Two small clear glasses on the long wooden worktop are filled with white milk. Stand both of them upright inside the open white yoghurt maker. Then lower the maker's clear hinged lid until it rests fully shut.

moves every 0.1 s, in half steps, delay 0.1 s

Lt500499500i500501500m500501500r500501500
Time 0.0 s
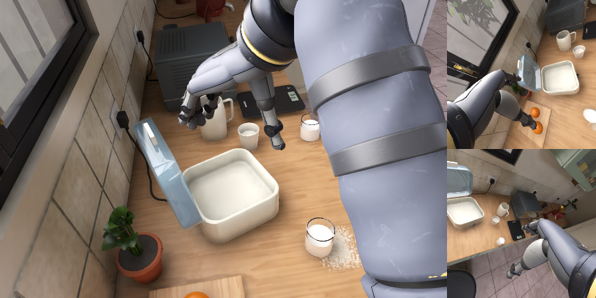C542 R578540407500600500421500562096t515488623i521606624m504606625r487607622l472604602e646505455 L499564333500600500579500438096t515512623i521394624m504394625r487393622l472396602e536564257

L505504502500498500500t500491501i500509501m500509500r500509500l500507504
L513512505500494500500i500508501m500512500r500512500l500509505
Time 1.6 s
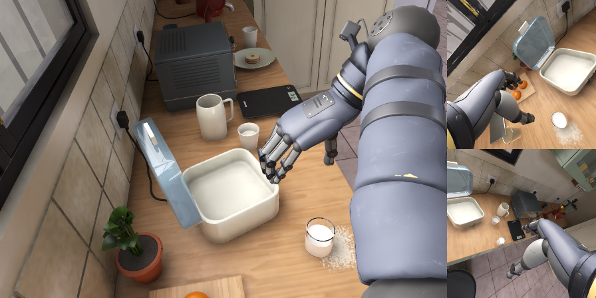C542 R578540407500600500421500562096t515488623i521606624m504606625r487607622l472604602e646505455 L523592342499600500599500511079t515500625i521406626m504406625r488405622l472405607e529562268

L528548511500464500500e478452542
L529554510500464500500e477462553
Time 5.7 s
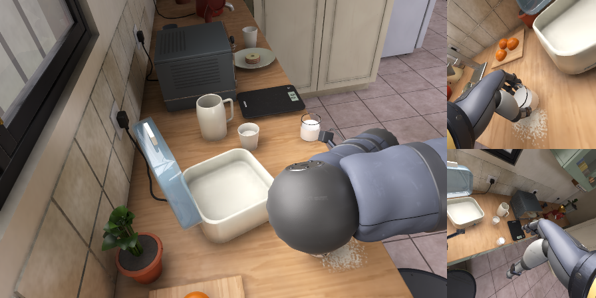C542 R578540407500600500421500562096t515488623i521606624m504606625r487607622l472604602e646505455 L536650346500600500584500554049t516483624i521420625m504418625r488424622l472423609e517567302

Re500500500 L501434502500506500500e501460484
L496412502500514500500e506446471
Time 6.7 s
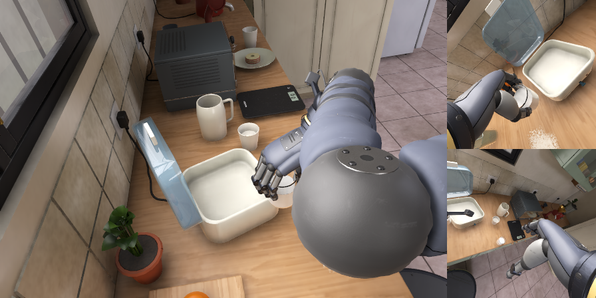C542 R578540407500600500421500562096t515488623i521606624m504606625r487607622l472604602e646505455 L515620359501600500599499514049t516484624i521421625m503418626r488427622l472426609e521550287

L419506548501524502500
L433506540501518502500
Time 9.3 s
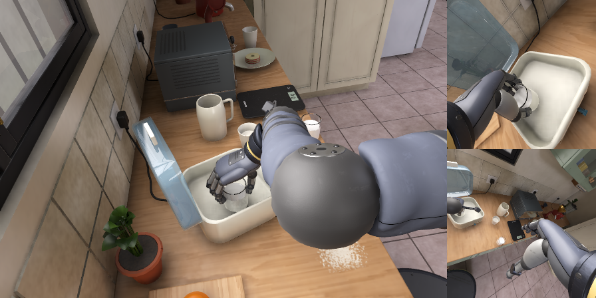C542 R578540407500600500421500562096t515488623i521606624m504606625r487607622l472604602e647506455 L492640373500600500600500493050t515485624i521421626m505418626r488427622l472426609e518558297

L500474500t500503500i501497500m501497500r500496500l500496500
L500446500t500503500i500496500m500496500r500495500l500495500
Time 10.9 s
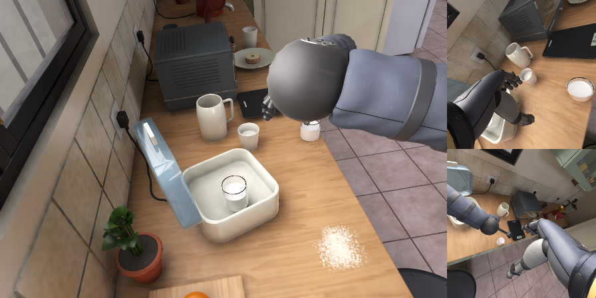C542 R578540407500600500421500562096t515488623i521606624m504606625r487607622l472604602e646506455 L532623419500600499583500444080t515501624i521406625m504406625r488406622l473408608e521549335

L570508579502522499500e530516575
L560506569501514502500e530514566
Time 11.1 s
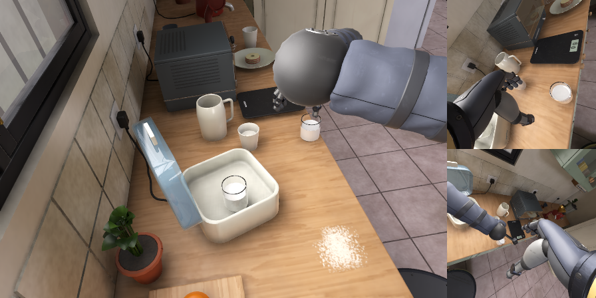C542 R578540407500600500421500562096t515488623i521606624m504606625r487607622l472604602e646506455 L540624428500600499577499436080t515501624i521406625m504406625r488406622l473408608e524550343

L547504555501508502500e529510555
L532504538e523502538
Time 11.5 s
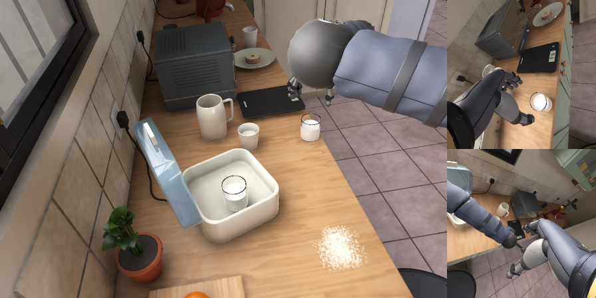C542 R578540407500600500421500562096t515488623i521606624m504606625r487607622l472604602e646505455 L551625441500600499572500431080t515501624i521406625m504406625r488406622l473408608e531552356

L503500501
hold
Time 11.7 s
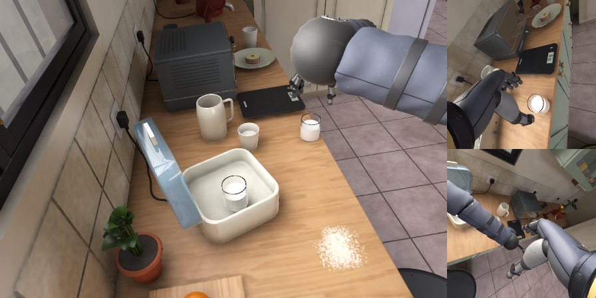C542 R578540407500600500421500562096t515488623i521606624m504606625r487607622l472604602e646505455 L552625442500600500572500431080t515501624i521406625m504406625r488406622l473407608e532552357

hold
L500508500t500498500i500502500m500502500r500502500l500499500
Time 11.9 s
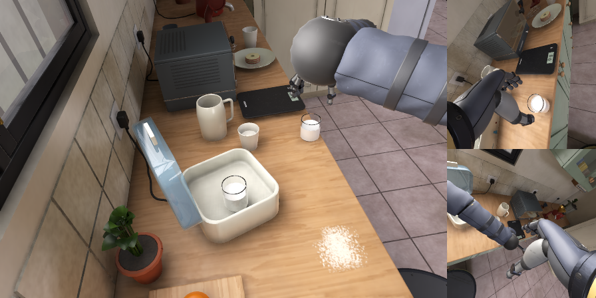C542 R578540407500600500421500562096t515488623i521606624m504606625r487607622l472604602e646505455 L552625442500600500572500431080t515501624i521406625m504406625r488406622l473407608e532552357

L500520500
L499538498r500501500
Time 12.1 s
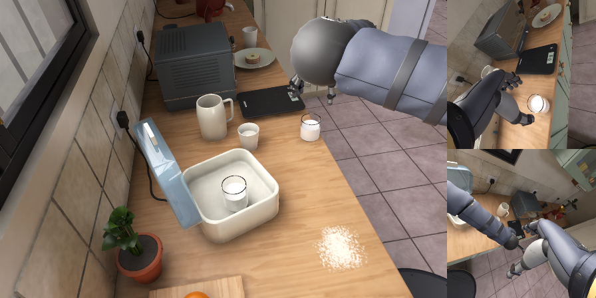C542 R578540407500600500421500562096t515488623i521606624m504606625r487607622l472604602e646505455 L552625442500600500572500431079t515501624i521406625m504406625r488406622l473407608e532552357

L497554499
L498568501
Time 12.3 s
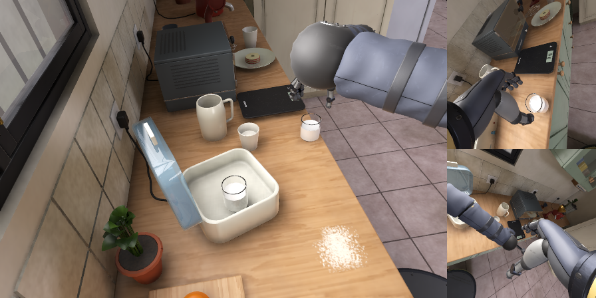C542 R578540407500600500421500562096t515488623i521606624m504606625r487607622l472604602e646505455 L552628442500600500572500431076t515499624i521407625m504408625r488408622l473407608e532555358

L500576500e505542511
L501568497
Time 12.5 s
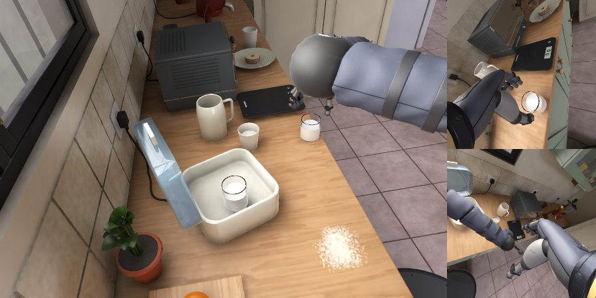C542 R578540407500600500421500562096t515488623i521606624m504606625r487607622l472604602e646505455 L552637442500600500572500431076t515499624i521408625m504408625r488408622l473407608e532560359

L502552499
L500536500
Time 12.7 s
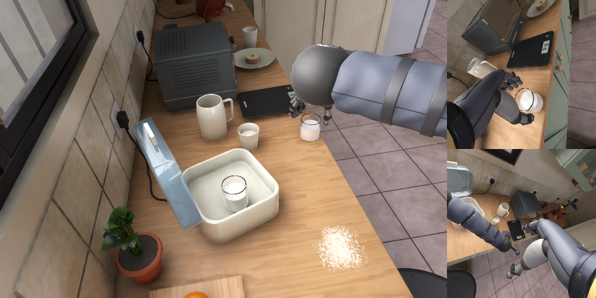C542 R578540407500600500421500562096t515488623i521606624m504606625r487607622l472604602e646505455 L552645442500600500572500431076t515499624i521408625m504408625r488408622l473407608e533564360

L500522500
L500510500
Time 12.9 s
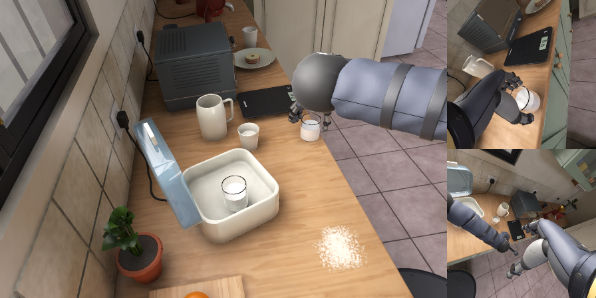C542 R578540407500600500421500562096t515488623i521606624m504606625r487607622l472604602e646505455 L552649442500600500572500431076t515499624i521408625m504408625r488408622l473407608e533567360

hold
hold
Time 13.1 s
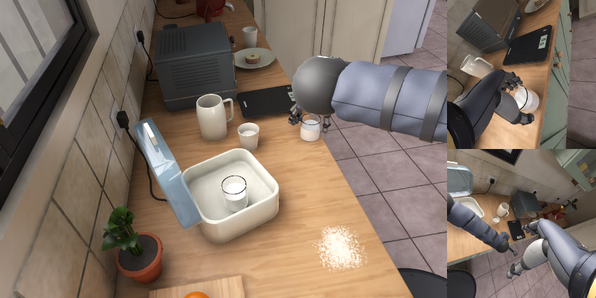C542 R578540407500600500421500562096t515488623i521606624m504606625r487607622l472604602e646505455 L552650442500600500572500431076t515499624i521408625m504408625r488408622l473407608e533568360

Lt500493500i500506500m500504500r500504500l500502501
Lt500486500i500514500m500512500r500512500l500510502
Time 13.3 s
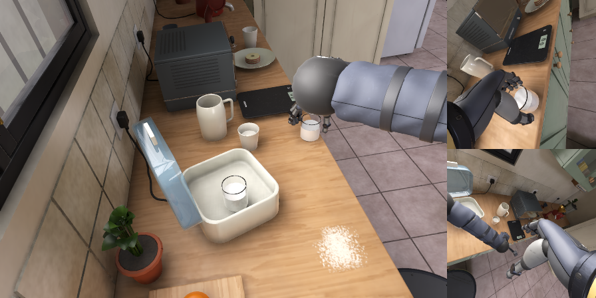C542 R578540407500600500421500562096t515488623i521606624m504606625r487607622l472604602e646505455 L552650442500600500572500431076t515499624i521408625m504408625r488408622l473407608e533568360

Lt500486500i500514500m500512500r500512500l500510501
Lt500487500i500513500m500512500r500512500l500512500
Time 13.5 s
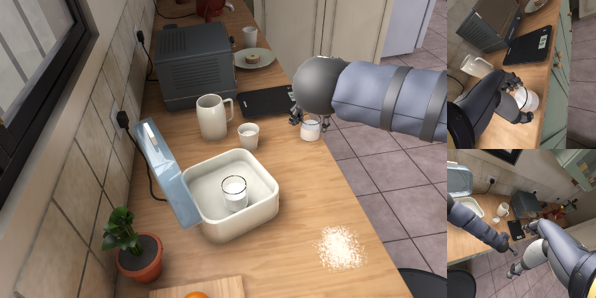C542 R578540407500600500421500562096t515488623i521606624m504606625r487607622l472604602e646505455 L552650442500600500572500431069t515495624i521411625m504410625r488410622l473408608e533568360

Lt500498500i500501500m500499500r500505500l500505500
Lt501484498i500506499m500503499
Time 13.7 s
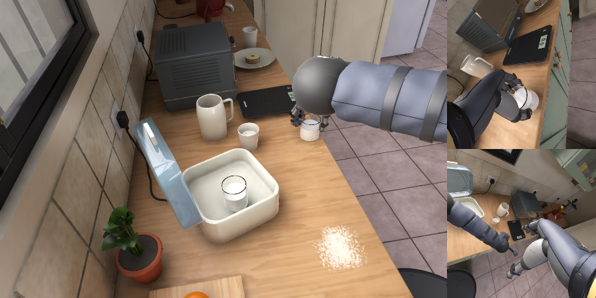C542 R578540407500600500421500562096t515488623i521606624m504606625r487607622l472604602e646505455 L552650442500600500572500431052t515487624i521421625m504419625r488421622l473419609e533568360

Lt502468493i500513498m500507498
Lt503462490i499519497m501511498
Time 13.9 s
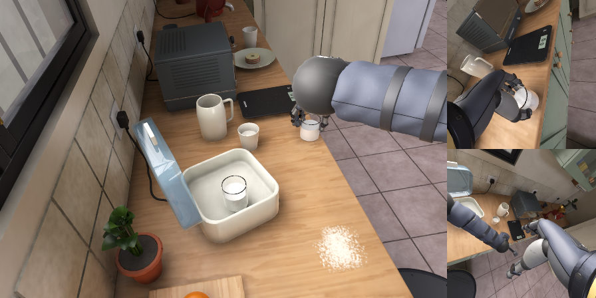C542 R578540407500600500421500562096t515488623i521606624m504606625r487607622l472604602e646505455 L552650442500600500572500431052t515487624i521421625m504418625r488423622l473421609e533568360

L500498500i499520496
L500490500t503463489i499524495m501516497r500504500l500504500
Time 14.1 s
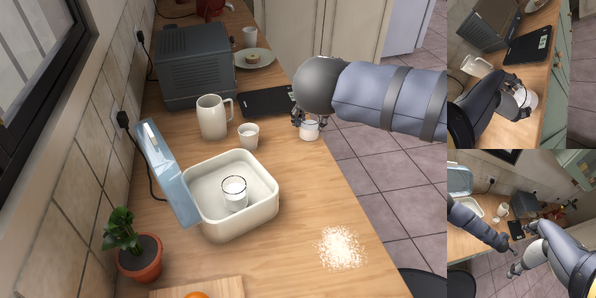C542 R578540407500600500421500562096t515488623i521606624m504606625r487607622l472604602e646505455 L552650442500600500572500431049t515483624i521421625m504418625r488423622l473421610e533568360

L500480500i499525495
L500460500t503463488r500506499e496470495
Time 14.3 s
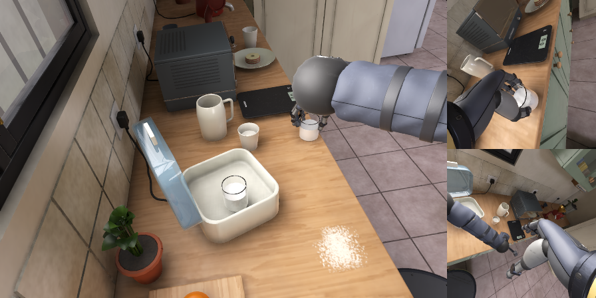C542 R578540407500600500421500562096t515488623i521606624m504606625r487607622l472604602e646505455 L552650442500600500572500431048t515483624i521421625m504418625r488423622l473422610e533568360

Re499496503 L499438498e494458492
L498416496500496500500e492450488
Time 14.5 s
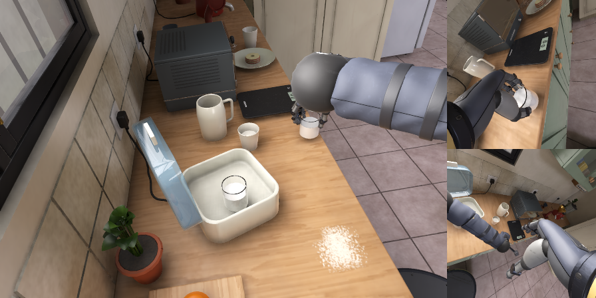C542 R578540407500600500421500562096t515488623i521606624m504606625r487607622l472604602e646505455 L552647442500600500572500431048t515483624i521422625m504419625r488424622l473424610e533565360

L494406492500492500500e493444486
L476406483500486500500t504461487i499523495l500501500e487444473
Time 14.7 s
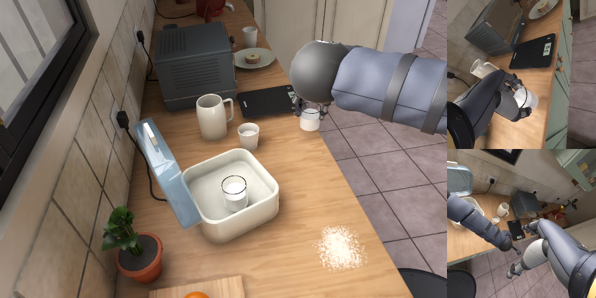C542 R578540407500600500421500562096t515488623i521606624m504606625r487607622l472604602e646505455 L551637441500600500573500432048t515484624i521422625m504419625r487425622l473425610e532560358

L455416466500482500500e479450457
L436444451499480498500e473464444
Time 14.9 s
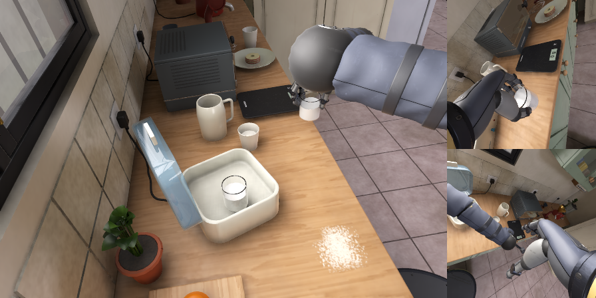C542 R578540407500600500421500562096t515488623i521606624m504606625r487607622l472604602e646505455 L550629441500600500575501434048t515484624i521422625m504419625r487425622l473425610e530553356

L422470440499478498500e472476438
L415490435500476500500e471492436
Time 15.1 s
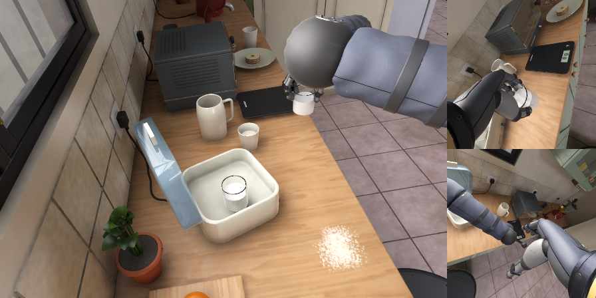C542 R578540407500600500421500562096t515488623i521606624m504606625r487607622l472604602e646505455 L543620435500600500581500441048t516483624i522422625m504419625r487425622l473425610e528549350

L415500435500476500500e474500437
L417504434498476501500e477498435
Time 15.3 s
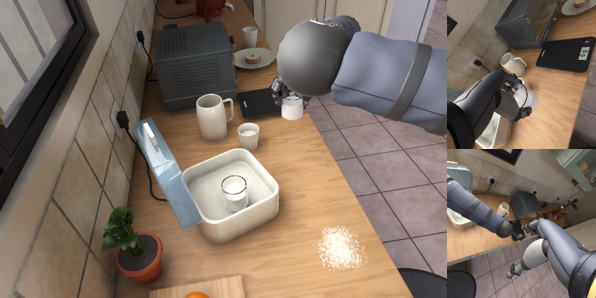C542 R578540407500600500421500562096t515488623i521606624m504606625r487607622l472604602e646505455 L533619428500600500586500449048t516483624i522422625m504419625r487425622l473425610e524548343

L415502435498474501500e482498440
L415502435500474500500e483502437
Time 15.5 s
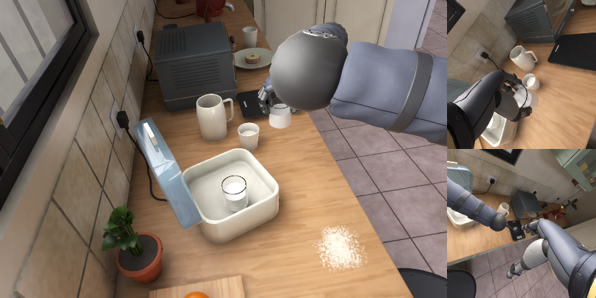C542 R578540407500600500421500562096t515488623i521606624m504606625r487607622l472604602e646506455 L524620420500600500590500457048t516483624i522422625m504419625r487425622l473425610e522548336

L415502435500476500500e485504438
L417504434500478500500t502461487e489504441
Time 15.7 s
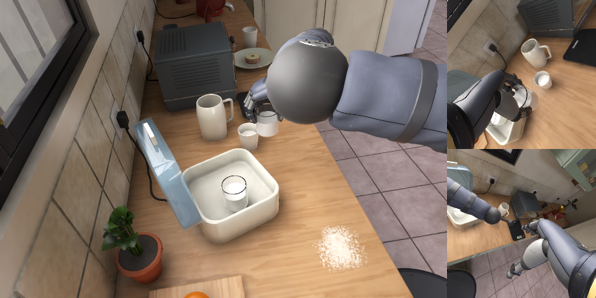C542 R578540407500600500421500562096t515488623i521606624m504606625r487607622l472604602e646505455 L517620415500600500593500464048t516483624i522422625m504419625r487425622l473425610e520548329

L415502435498480501500e492504446
L419502439498482501500e494504452
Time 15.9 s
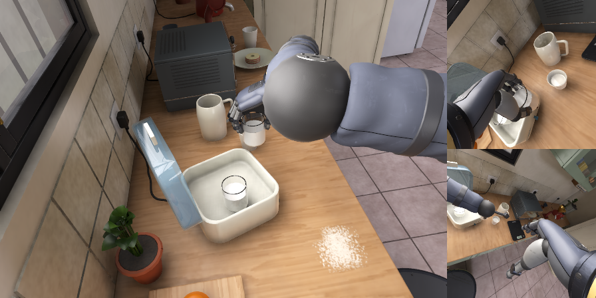C542 R578540407500600500421500562096t515488623i521606624m504606625r487607622l472604602e646506455 L505620406501600500597500474048t516483624i522422625m504419625r487425622l473425610e518549322

L425502443500486500500e496506455
L439500452501490502500e498506459
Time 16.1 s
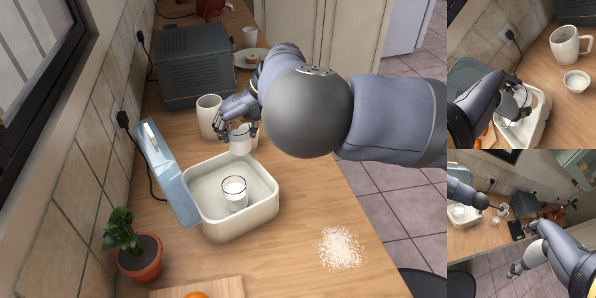C542 R578540407500600500421500562096t515488623i521606624m504606625r487607622l472604602e646505455 L496621399500600500598499481048t516483624i522422625m504419625r487425622l473425610e518549317

L453500463e499506470
L468500476e499504480
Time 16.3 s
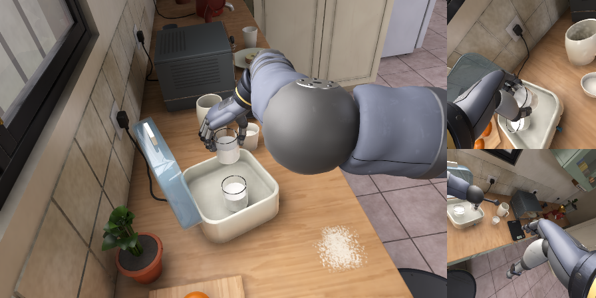C542 R578540407500600500421500562096t515488623i521606624m504606625r487607622l472604602e646505455 L489621394500600500599500485048t516483624i522422625m504419625r487425622l473425610e517550312

L481500485t503459486i499525495m500516497r500505499l500503500e500500491
L493498495
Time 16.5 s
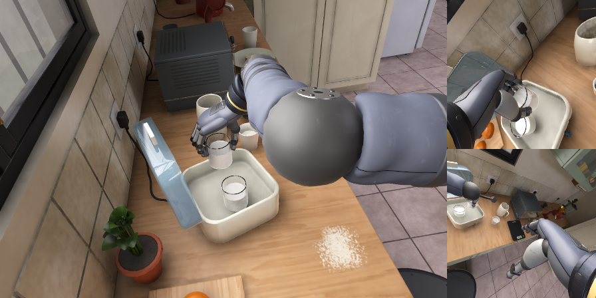C542 R578540406500600500421500562096t515488623i521606624m504606625r487607622l472604602e646505455 L485621391500600500599500485048t516483624i522422625m504419625r487425622l473425610e517551309

hold
hold
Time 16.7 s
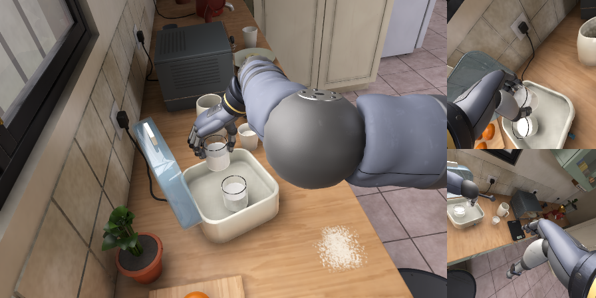C542 R578540407500600500421500562096t515488623i521606624m504606625r487607622l472604602e646506455 L484621390500600500599500485048t516483624i522422626m503419626r487426622l473428610e517550309

hold
Lt503460487l500501500
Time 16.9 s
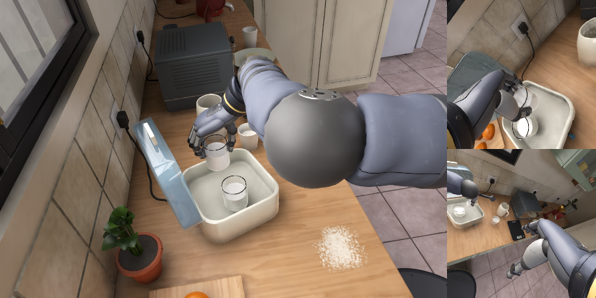C542 R578540407500600500421500562096t515488623i521606624m504606625r487607622l472604602e646506455 L484621390500600500599500485048t516483624i522422626m503419626r487426622l473428610e517550309

L502502499t503461488i499524495
L502510499t502462488i499523495
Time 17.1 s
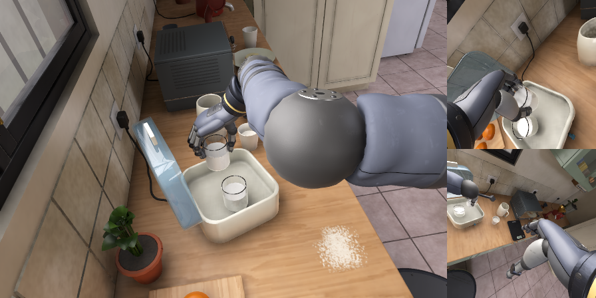C542 R578540407500600500421500562096t515488623i521606624m504606625r487607622l472604602e646505455 L484621390500600500599500485048t516483624i522422626m503419626r487426622l473428610e517550309

L500524500t502463489m501515497
L500542500t502465490i498521495m501514497
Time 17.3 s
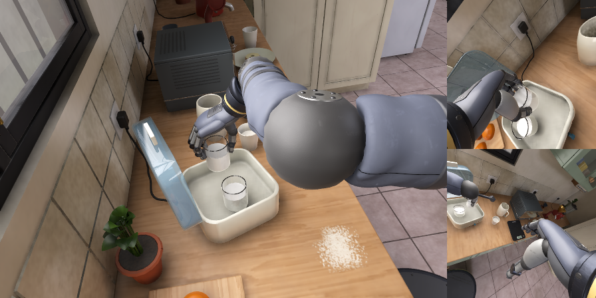C542 R578540407500600500421500562096t515488623i521606624m504606625r487607622l472604602e646505455 L484622390500600500599500485048t516484625i522422626m503419626r487426621l473429610e517551309

L500554500
L503556501t502466491r501504499
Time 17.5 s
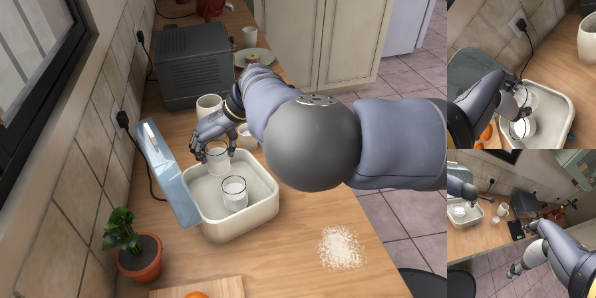C542 R578540407500600500421500562096t515488623i521606624m504606625r487607622l472604602e646505455 L484627390500600500599500485048t516484625i522422626m503419626r487426621l473429610e517553309

L503550501t502465490
L500538500e499514512
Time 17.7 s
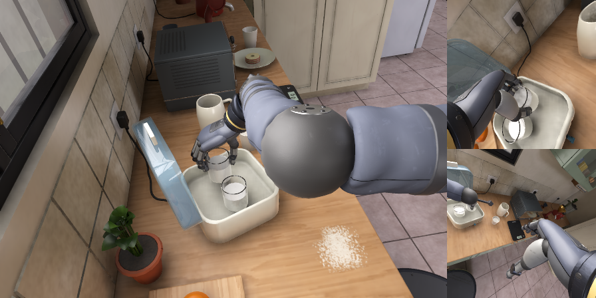C542 R578540407500600500421500562096t515488623i521606624m504606625r487607622l472604602e646505455 L484633390500600500599500485048t516484625i521422626m503420626r487426621l473429610e517556311

L500526500
L502516499t502463489i500521495
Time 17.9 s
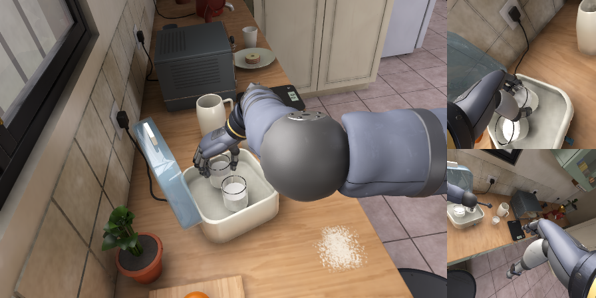C542 R578540407500600500421500562096t515488623i521606624m504606625r487607622l472604602e646505455 L484637390500600500599500485048t516484625i521423626m503420626r488426621l473429610e517558312

L502510499
hold
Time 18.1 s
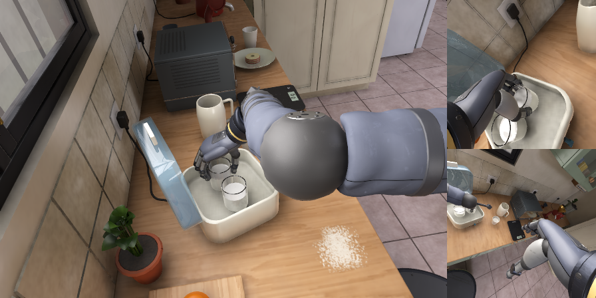C542 R578540407500600500421500562096t515488623i521606624m504606625r487607622l472604602e646505455 L484640390500600500599500485048t516484625i521423626m503420626r488426621l473429610e517559312

hold
hold
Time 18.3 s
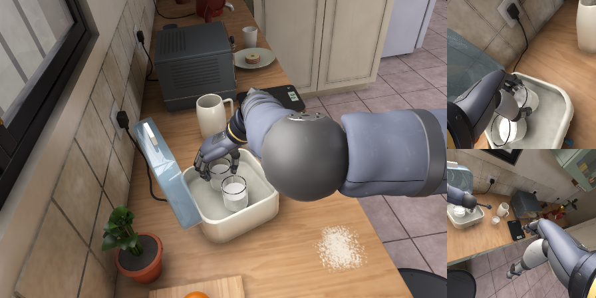C542 R578540407500600500421500562096t515488623i521606624m504606625r487607622l472604602e646505455 L484640390500600500599500485048t516484625i522423626m503420626r488426621l473429610e517559312

Lt501479496i499512498m500508498r500502500
L500500500t500498500i500501500m500501500r500501500
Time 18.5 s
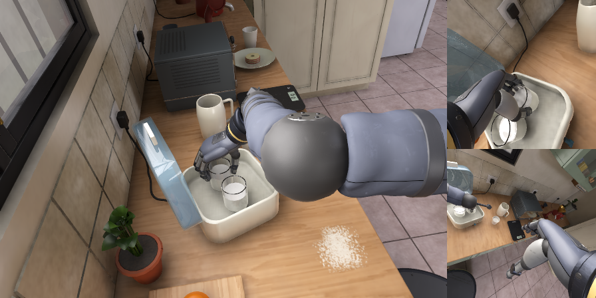C542 R578540407500600500421500562096t515488623i521606624m504606625r487607622l472604602e646505455 L484640390500600500599500485048t516484625i522423626m503420626r488426621l473429610e517559312

L500490500t500501500i500499500m500499500r500499500l500498500
L500476500t500502500i500497500m500497500r500497500l500497500
